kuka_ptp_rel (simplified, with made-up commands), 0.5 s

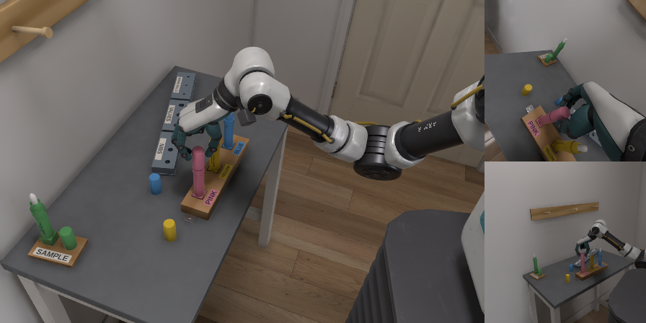R joints 18 29 112 32 -87 2, 503 -331 161, 1 -1 -100, 99 17 1, 28, tips 15 25 124, 24 68 125, 6 68 125, -10 41 59, -22 40 52. Torso joints 343. Base. Camera 377 353 833, 3 -71 -71, -99 -10 5

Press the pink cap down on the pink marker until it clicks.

PTP_REL {A1 2.52, A2 0.96, A3 1.55, A4 1.52, A5 -4.11, A6 1.48}
GRIP(27.8)
SET_ring({ring_x 0.1, ring_y 0.3, ring_z 1.4})
SET_little({little_x -0.5, little_y -1.0, little_z 3.8})
